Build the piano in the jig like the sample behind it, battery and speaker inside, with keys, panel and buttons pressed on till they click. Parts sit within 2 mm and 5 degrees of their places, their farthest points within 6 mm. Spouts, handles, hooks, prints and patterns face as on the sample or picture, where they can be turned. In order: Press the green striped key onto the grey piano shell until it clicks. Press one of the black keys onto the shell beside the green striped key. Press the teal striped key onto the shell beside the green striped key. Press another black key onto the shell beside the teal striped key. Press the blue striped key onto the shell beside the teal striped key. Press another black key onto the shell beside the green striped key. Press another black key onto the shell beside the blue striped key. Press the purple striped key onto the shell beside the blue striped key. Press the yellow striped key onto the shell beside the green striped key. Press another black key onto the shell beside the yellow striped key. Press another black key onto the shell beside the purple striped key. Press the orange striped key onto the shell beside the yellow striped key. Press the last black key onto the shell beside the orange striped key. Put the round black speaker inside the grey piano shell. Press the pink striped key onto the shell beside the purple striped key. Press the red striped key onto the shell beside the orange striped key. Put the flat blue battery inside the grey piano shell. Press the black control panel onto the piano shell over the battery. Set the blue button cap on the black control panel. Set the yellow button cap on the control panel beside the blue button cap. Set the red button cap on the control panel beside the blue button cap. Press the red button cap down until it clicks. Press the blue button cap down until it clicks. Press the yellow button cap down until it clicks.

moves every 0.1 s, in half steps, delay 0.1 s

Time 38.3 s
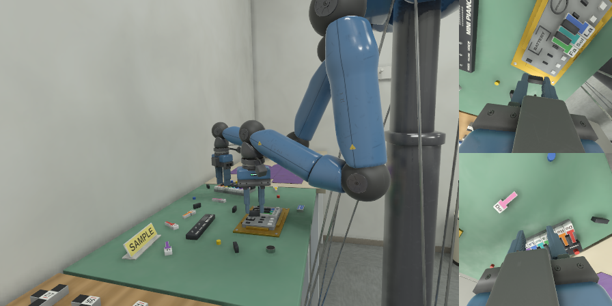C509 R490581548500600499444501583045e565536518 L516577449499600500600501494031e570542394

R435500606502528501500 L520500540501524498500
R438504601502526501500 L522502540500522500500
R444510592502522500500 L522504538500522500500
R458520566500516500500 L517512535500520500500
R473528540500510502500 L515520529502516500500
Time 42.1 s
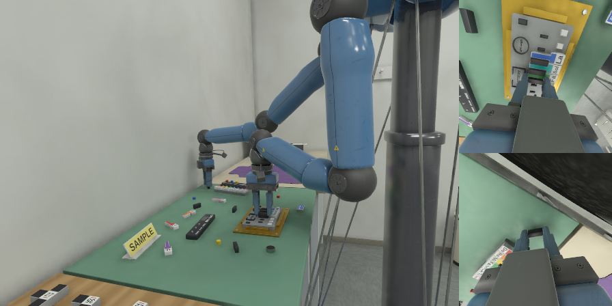C509 R472590578500600500468500595031e540515539 L524585464500600500593500464031e564542397

hold
R500490500 L500510500500500500510
R503478495500504500500 L500502500500500500508
R513456476500516500500 L500500500
R526442455500528498500
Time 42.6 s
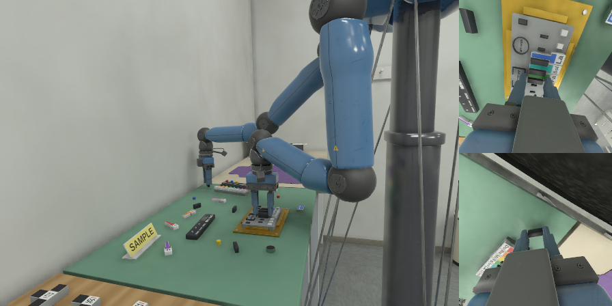C509 R473586578500600500471500596031e541516539 L523585464500600500593500464041e564543397

R541452430500544498500
R551472414498556500500
R555490404498560500500 L501498498
R555500404500562498500 L500494500
R555502404500564498500 L496482499
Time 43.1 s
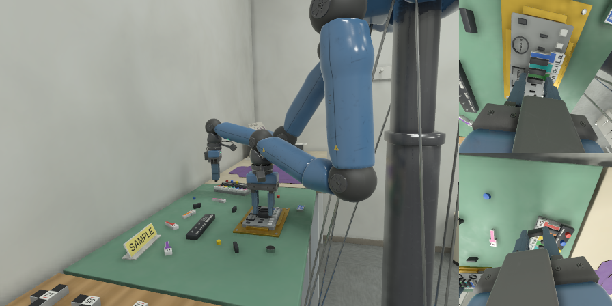C509 R485577556499600500517500598031e555531525 L524585464500600500593500464039e564542397

R555502402498564499500 L488472495500504500500
R555502402498562499500 L467478481500514500500
R557502404500562500500 L441490469500524500500
R557502404500564500500 L417498456500534500500
R555502402498564499500 L400500446500540500534
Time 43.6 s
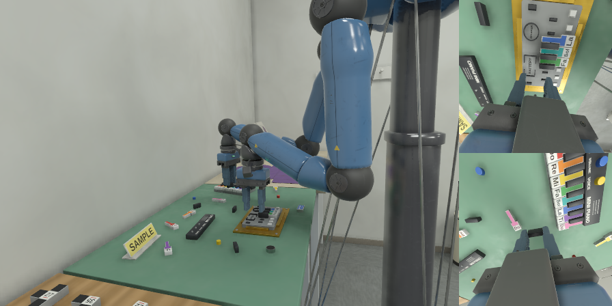C509 R500577530500600501570500571031e573540512 L514580459500600500588500452039e564543399

R555502402498562499500 L391500442500542500500
R555502404498562500500 L389500442499544502500
R555502404498564500500 L389500441499546502500
R555502402498564499500 L389500441498544500500
R555502402500562498500 L389504442499544502500
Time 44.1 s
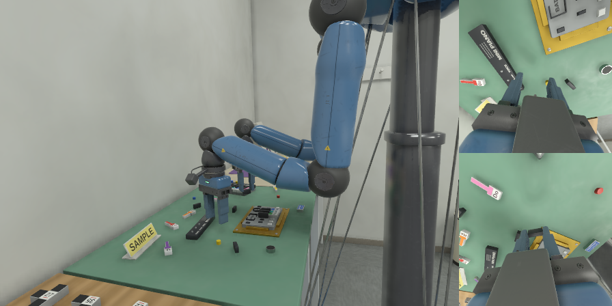C509 R515577503499600500598500519031e590543506 L484580443501600501561500421059e555543408

R553506405500560500500 L392510444500544502500
R549514414498556500500 L403522447500540502500
R541522430498548499500 L417530456499532502500
R526520455498532499500 L446524472499522502500
R515514476498516500500 L472514486498512500500
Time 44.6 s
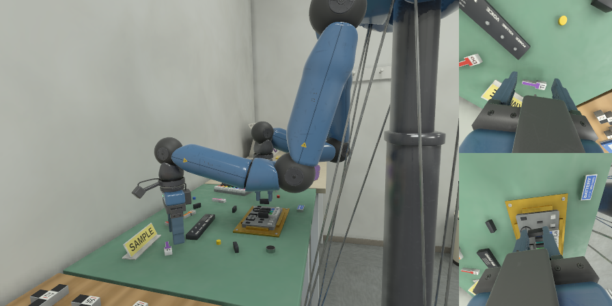C509 R528580481500600501595500469031e600543507 L458585429500600501529500404073e536540411

R506506490
R501502498 L498502500
hold
hold
hold
hold
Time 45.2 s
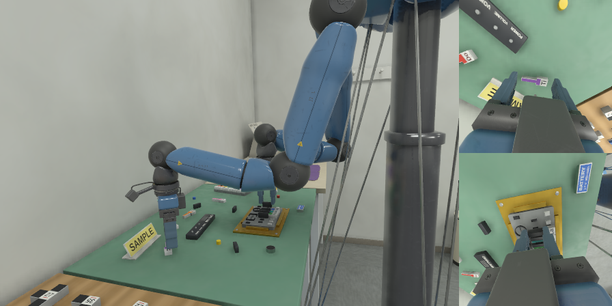C509 R529582479500600500594500465031e601543508 L456587428500600500526500403073e533539411

R501498498
hold
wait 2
R500504500 L500504500
R500510500500498500500 L500510500
R500512500 L500516500
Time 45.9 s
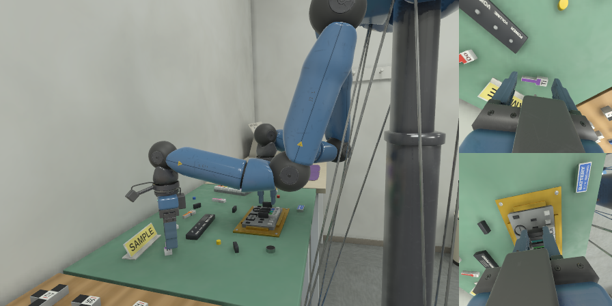C509 R529582478500600500594500465031e601543508 L456587428500600500526500403073e533539411

R500510498 L500518500
R500510498 L500514500
R500510500 L500510500500500502477
R500510502
R500510500
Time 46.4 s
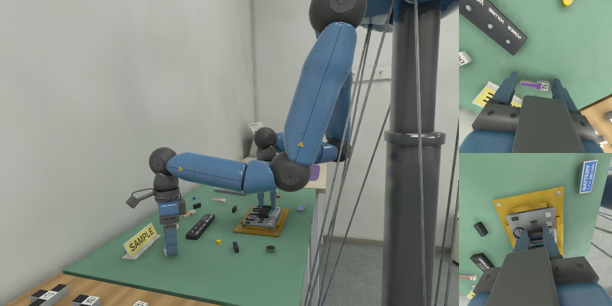C509 R529585478500600500594500466031e601543508 L456591428500600500526500403073e534539411

R500516500 L500500500
R500518500
hold
hold
hold
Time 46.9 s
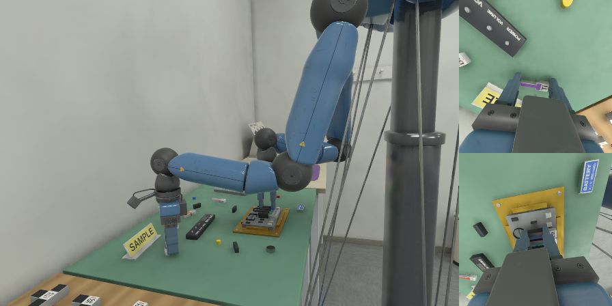C509 R529585478499600500594501466031e601543508 L456591428499600500526500403059e534539411

hold
L494502499
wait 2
L498502500
hold
R500516500500500498510 L498500500
R500510500500500498508 L500490502
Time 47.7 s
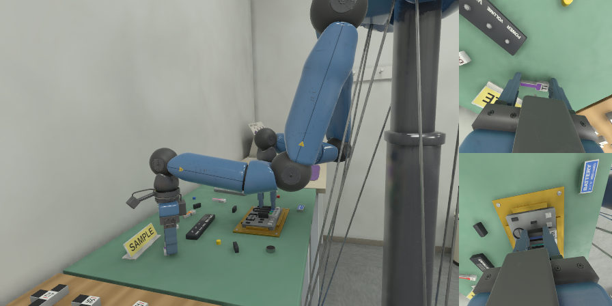C509 R529585478499600500594501466031e601543508 L456591428499600500526500403059e533539411

R500502500 L503478503
R500498500 L517456512500494498500
L535440525500486500500
L555452538500482500500
L569474547500478498500
